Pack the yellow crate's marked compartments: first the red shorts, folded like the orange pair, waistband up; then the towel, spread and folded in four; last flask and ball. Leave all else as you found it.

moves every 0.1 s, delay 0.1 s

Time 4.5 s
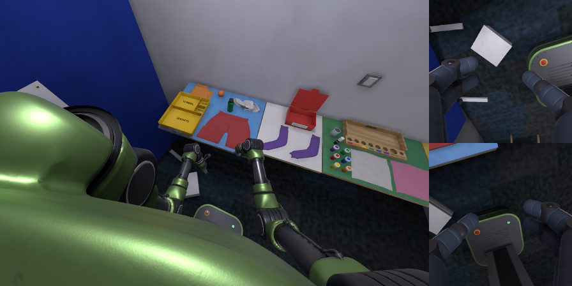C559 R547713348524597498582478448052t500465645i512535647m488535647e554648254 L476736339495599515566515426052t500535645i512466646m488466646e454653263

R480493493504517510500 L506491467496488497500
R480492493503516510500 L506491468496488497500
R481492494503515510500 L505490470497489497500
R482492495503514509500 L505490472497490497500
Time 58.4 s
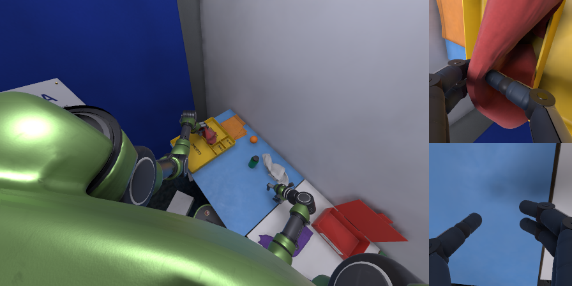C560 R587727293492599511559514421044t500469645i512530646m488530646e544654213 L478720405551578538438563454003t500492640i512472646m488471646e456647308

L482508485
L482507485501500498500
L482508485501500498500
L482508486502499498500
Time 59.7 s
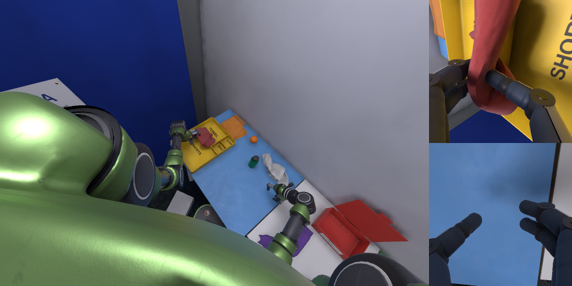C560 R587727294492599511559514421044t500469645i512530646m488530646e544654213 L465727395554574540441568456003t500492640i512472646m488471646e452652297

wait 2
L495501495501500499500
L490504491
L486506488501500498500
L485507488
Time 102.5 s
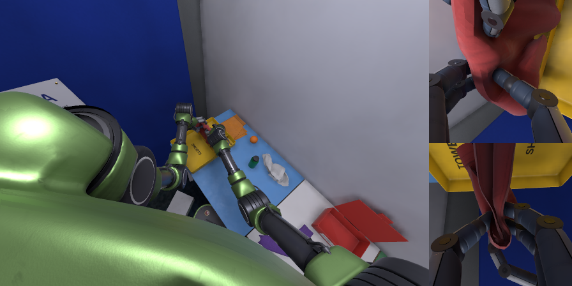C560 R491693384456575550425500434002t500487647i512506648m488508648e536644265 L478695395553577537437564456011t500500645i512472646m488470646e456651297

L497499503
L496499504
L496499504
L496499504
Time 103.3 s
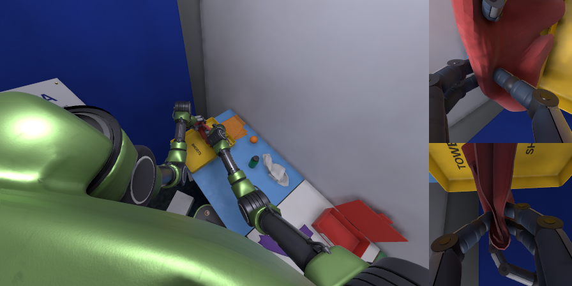C560 R491693384456575550425500434002t500487647i512506648m488508648e536644265 L476695398553577537437564456012t500500645i512472646m488470646e455651299

L496500505
L496499505
L497499504
L497499504
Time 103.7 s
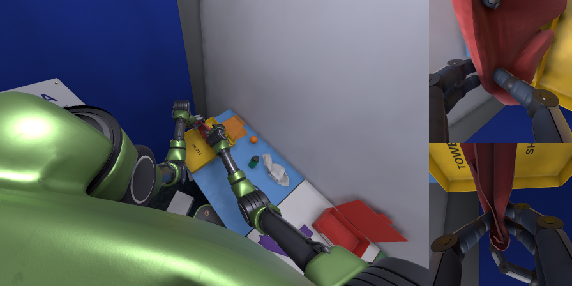C560 R491693384456575550425500434002t500487647i512506648m488508648e536644265 L475695400553577537437564456012t500500645i512472646m488470646e455650301

L497500504
L496499504
hold
hold
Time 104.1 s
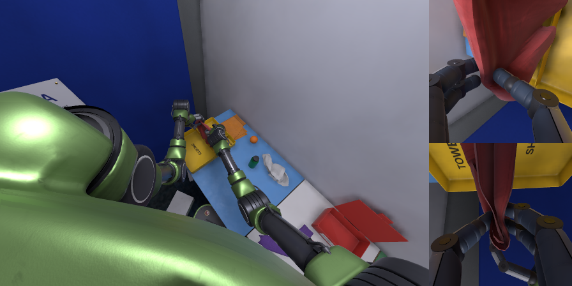C560 R491693384456575550425500434002t500487647i512506648m488508648e536644265 L474695402553577537437564456012t500500645i512472646m488470646e455649303

hold
L500499499
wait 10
Lt500501500i500500501
Lt500514503i500495501m500495501
Lt500530504i500487501m500488501
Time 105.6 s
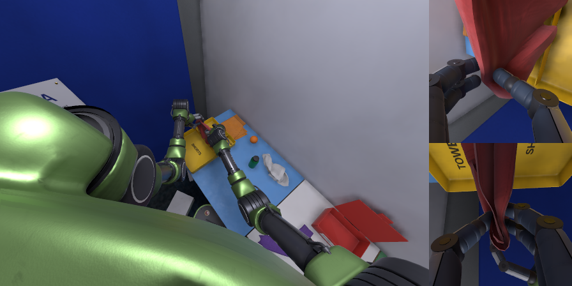C560 R491693384456575550425500434002t500487647i512506648m488508648e536644265 L473695402553577537437564456013t500500645i512471647m488470646e454649303

Lt500539501i500483499m500484500
Lt500535498i500486499
hold
hold
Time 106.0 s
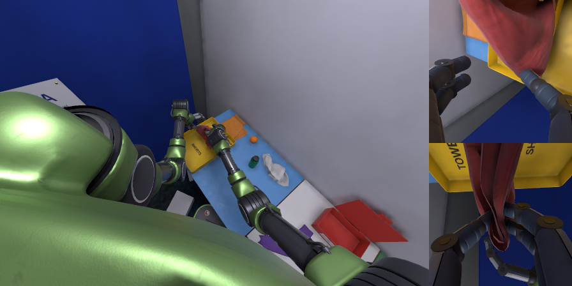C560 R491693384456575550425500434002t500487647i512506648m488508648e536644265 L473695402553577537437564456066t500538647i512456647m488455647e454649303

hold
hold
hold
L501499499
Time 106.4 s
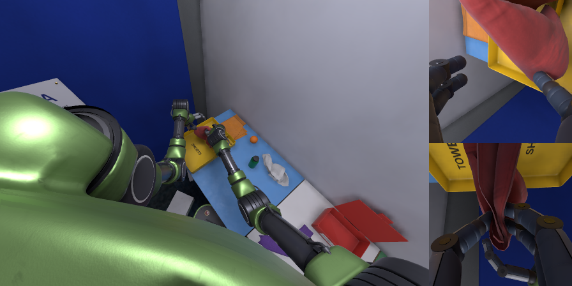C560 R491693384456575550425500434002t500487647i512506648m488508648e536644265 L473695402553577537437564456078t500548646i512453646m488453646e454649303

L500500500500500501500
L500500501499500501500
L500501502498500502500
L500502502498500503500
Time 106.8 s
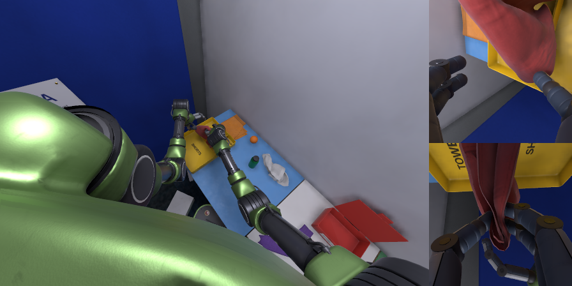C560 R491693384456575550425500434002t500487647i512506648m488508648e536644265 L473696403552577537437564456078t500548646i512453646m488453646e455649304

L499502503498500503500
L499502503498500504500
L499502504498500504500
L499503504498500504500
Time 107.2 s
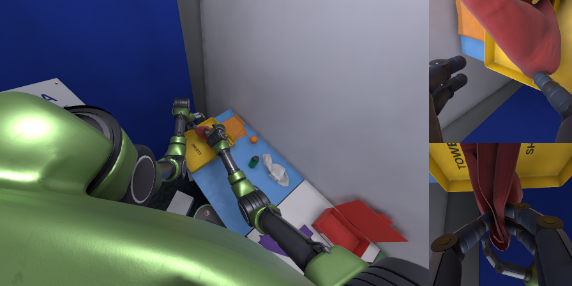C560 R491693384456575550425500434002t500487647i512506648m488508648e536644265 L473697404550579535435561454078t500548646i512453646m488453646e455648306

L499503504498500504500
L499503504497500503500
L499502504498500503500
L499502504498500503500
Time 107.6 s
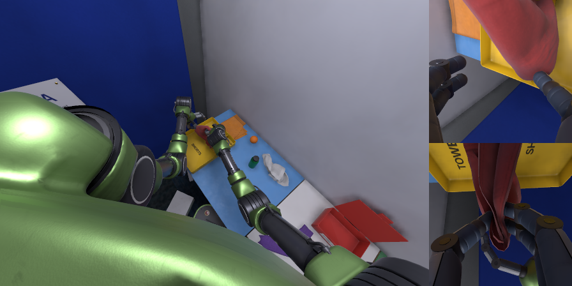C560 R491693384456575550425500434002t500487647i512506648m488508648e536644265 L472698406547582533433557453078t500548646i512453646m488453646e455647309

L499502503498500503500
L500501502
L500500501499500502500
hold
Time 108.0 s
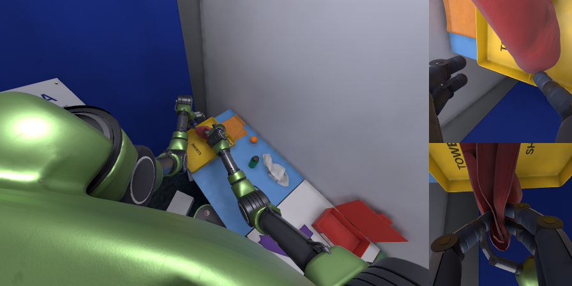C560 R491693384456575550425500434002t500487647i512506648m488508648e536644265 L472699407544584531431554452078t500548646i512453646m488453646e456645312

hold
hold
hold
hold
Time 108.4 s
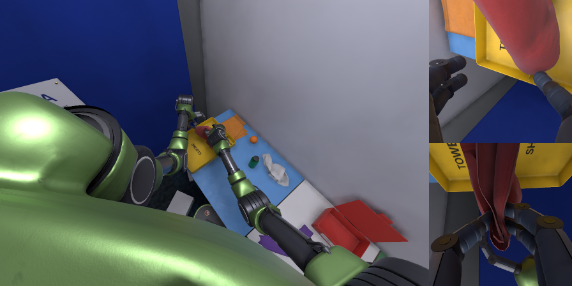C560 R491693384456575550425500434002t500487647i512506648m488508648e536644265 L471699407543585530431553451078t500548646i512453646m488453646e456645312

hold
hold
hold
hold
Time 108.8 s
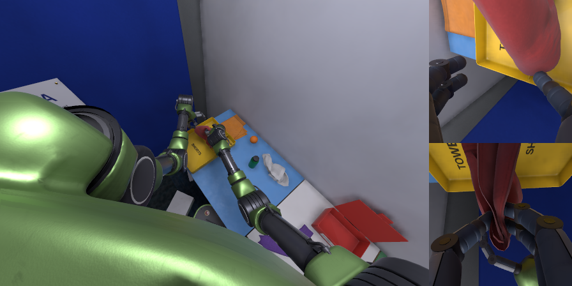C560 R491693384456575550425500434002t500487647i512506648m488508648e536644265 L471699407543585530431553451078t500548646i512453646m488453646e456645312

hold
hold
hold
hold
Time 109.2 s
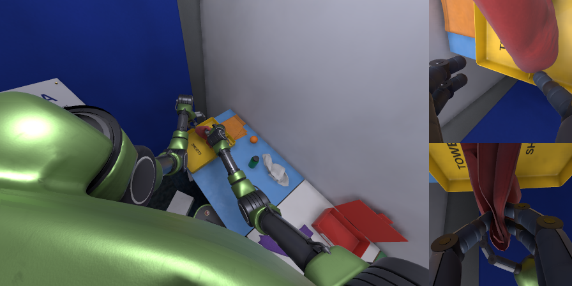C560 R491693384456575550425500434002t500487647i512506648m488508648e536644265 L472699407543585530431553451078t500548646i512453646m488453646e456645312

hold
hold
hold
hold
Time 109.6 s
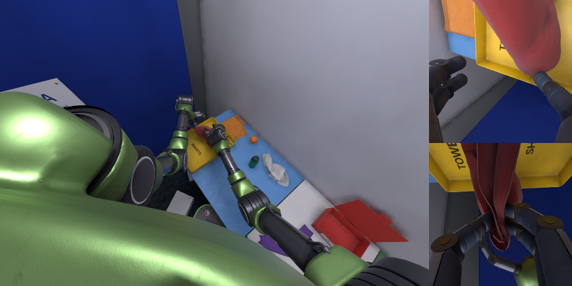C560 R491693384456575550425500434002t500487647i512506648m488508648e536644265 L472699407543585530431553451078t500548646i512453646m488453646e456645312

hold
hold
hold
hold
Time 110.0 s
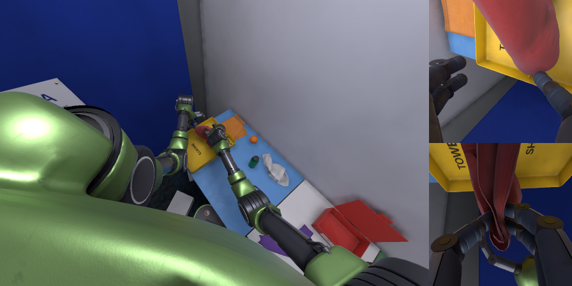C560 R491693384456575550425500434002t500487647i512506648m488508648e536644265 L471699407543585530431553451078t500548646i512453646m488453646e456645312

hold
hold
hold
hold
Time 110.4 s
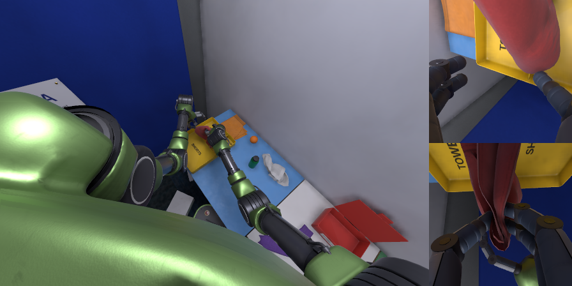C560 R491693384456575550425500434002t500487647i512506648m488508648e536644265 L472699407543585530431553451078t500548646i512453646m488453646e456645312

R501498498499500499500 L499499499t500503500i500497500m500497500
R501498498498500498500 L498498500t500510500i500490500m500490500
R501497498497500497500 L496498501500500501500m500490500
R500497498495499496500 L496498501499500501500
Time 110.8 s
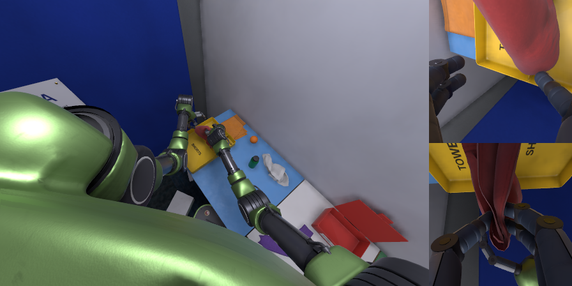C560 R491692384457575550425500434002t500487647i512506648m488508648e536643265 L471699407543585530431553451086t500552646i512449647m488449647e456645312

R501496498494499495500 L495498501
R501495498494499494500 L494498502499500501500
R501496498493499494500 L493498503499500502500
R501496498493499494500 L493498503
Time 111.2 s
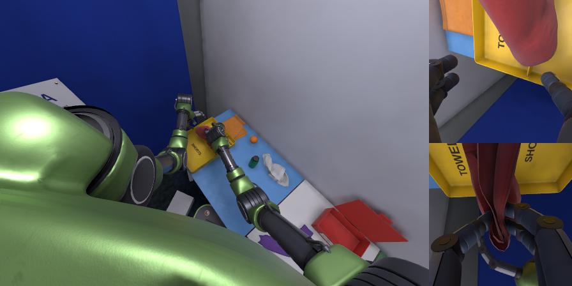C560 R491692384460580545425500434002t500487647i512506648m488508648e535642268 L470699408543586529430552451098t500558646i512443646m488443646e456644314

R500496498493499494500 L493498502499500502500
R501495498493499493500 L493498502499500502500
R501496497493499493500 L493498502499500502500
R501495498493499493500 L494497502
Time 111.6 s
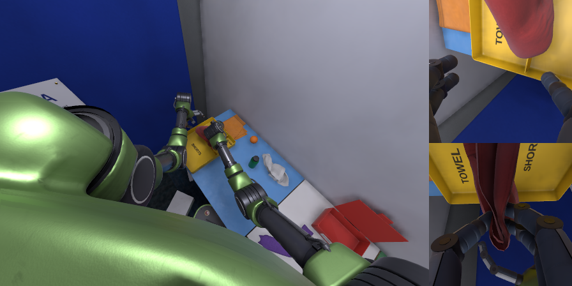C560 R492691383466586538426500433002t500487647i512506648m488508648e533639271 L467699409541587528429550450098t500558646i512443646m488443646e455643316

R501496497493499494500 L494498502499500502500
R501495498494499495500 L495498502
R501496498495499495500 L495498502
R501496498496500496500 L496498501
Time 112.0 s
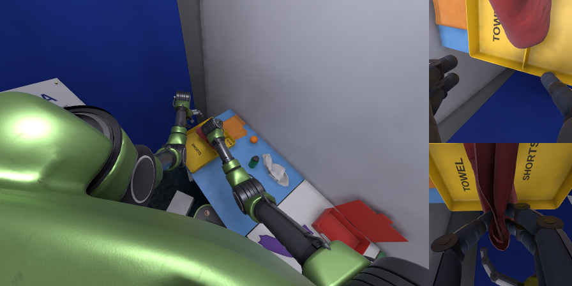C560 R492691383471591531426500432002t500487647i512506648m488508648e531636275 L465699411539588527428548450098t500558646i512443646m488443646e455642317

hold
hold
hold
hold
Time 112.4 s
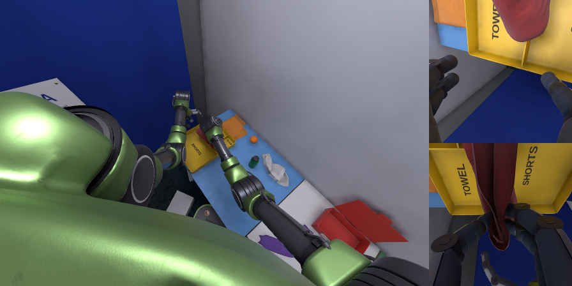C560 R492690383474593528426500432002t500487647i512506648m488508648e530635276 L464698411539588527428548450098t500558646i512443646m488443646e455642318

hold
R501499499
hold
hold
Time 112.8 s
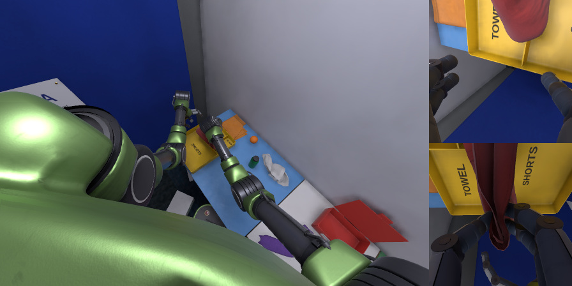C560 R492690383474593527426500432002t500487647i512506648m488508648e530635276 L464698411539588527428548450098t500558646i512443646m488443646e455642318

hold
hold
hold
hold
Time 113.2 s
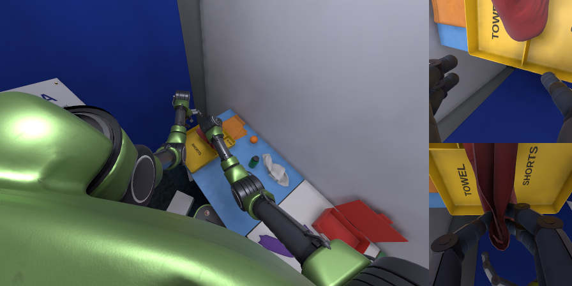C560 R492690383474593527426500432002t500487647i512506648m488508648e530635276 L464698411539588527428548450098t500558646i512443646m488443646e455642318

hold
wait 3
L501501498499501501500
L502504497
L503507496499502502500
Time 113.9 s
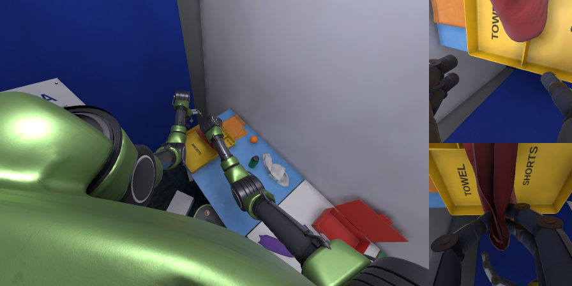C560 R492690383474593528426500432002t500487647i512506648m488508648e530635276 L464699411539588527428547450098t500558646i512443646m488443646e455642318

L504509495499503502500
L505510494499503502500
L506510493499504502500
L506510492499504503500
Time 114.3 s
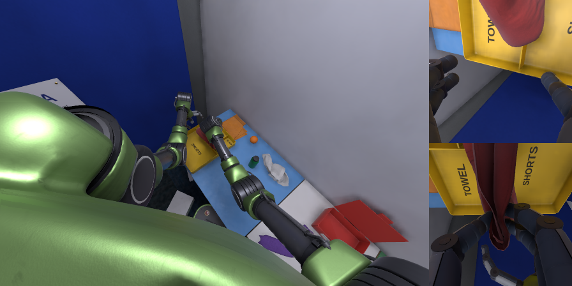C560 R492690383474593528426500432002t500487647i512506648m488508648e530635276 L465702410538589524425545451098t500558646i512443646m488443646e455642318

L506510491498504503500
L506508490498504503500
L507507489498504503500
L508505488
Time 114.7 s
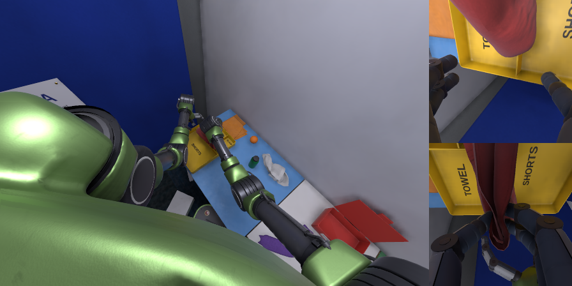C560 R492690383474593528426500432002t500487647i512506648m488508648e530635276 L467705408536591521422542454098t500558646i512443646m488443646e456642317

L508504487499503502500
L508503487
L509503487500502501500
L509503486500502501500
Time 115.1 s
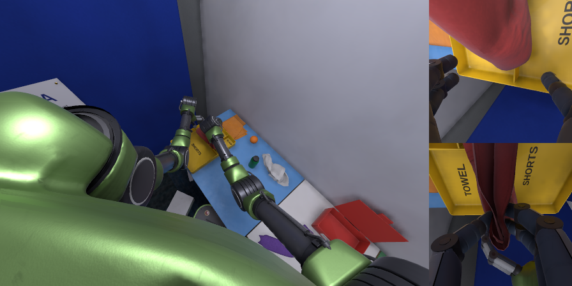C560 R492690383474593528426500432002t500487647i512506648m488508648e530635276 L469707404535592519420540456098t500558646i512443646m488443646e458643315

L509502486500502501500
L508500487500502501500
L508500487499502501500
L507500488
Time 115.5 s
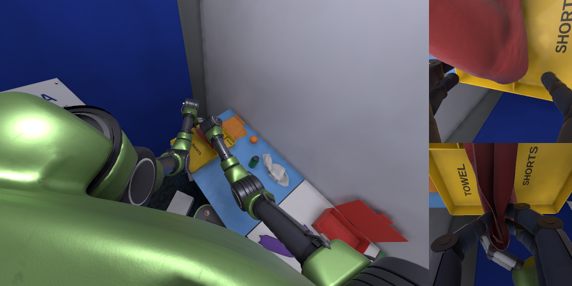C560 R492690383474593528426500432002t500487647i512506648m488508648e530635277 L472708400534592518418539457098t500558646i512443646m488443646e459645312

L506500490
L504499493
L503499495
hold
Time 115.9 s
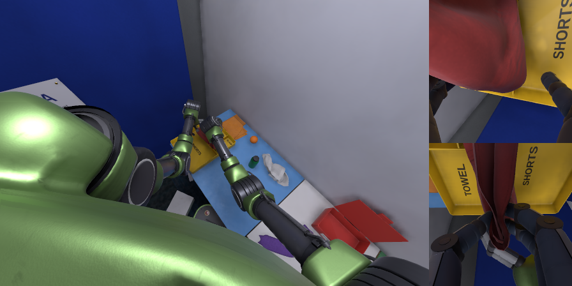C560 R492690383474593528426500432002t500487647i512506648m488508648e530635277 L473708398534593517418538458098t500558646i512443646m488443646e459646310

L501499498
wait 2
L500501499500500501500
L501503499
L501505500499500502500
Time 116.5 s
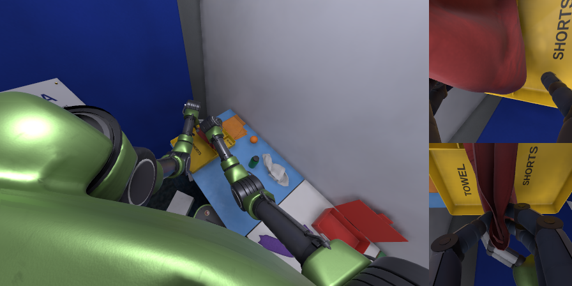C560 R492690383474593528426500432002t500487647i512506648m488508648e530635277 L473708397534593517418537458098t500558646i512443646m488443646e459646309

L501506500499500502500
L501506500499500502500
L501505500499500502500
hold
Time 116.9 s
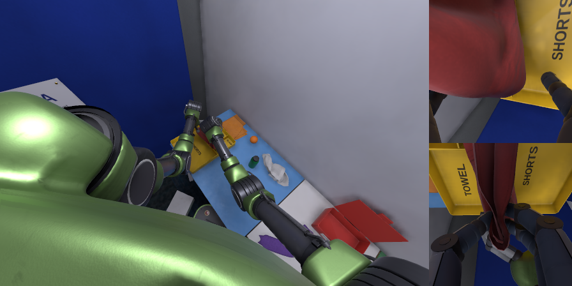C560 R492690383474593528426500432002t500487647i512506648m488508648e530635277 L474711398532594516417535457098t500558646i512443646m488443646e460646310

L501501499
hold
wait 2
Lt500495500i500505500m500505500
hold
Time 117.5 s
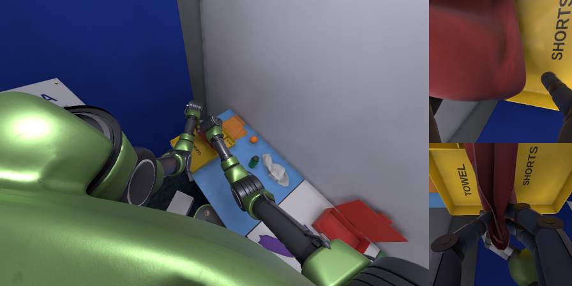C560 R492690383474593528426500432002t500487647i512506648m488508648e530635277 L474711398531594515416534457098t500558646i512443646m488443646e460645311

Li500505500m500505500
Lt500495500i500506500m500506500
Lt500495500m500506500
Lt500495500i500506500m500506500
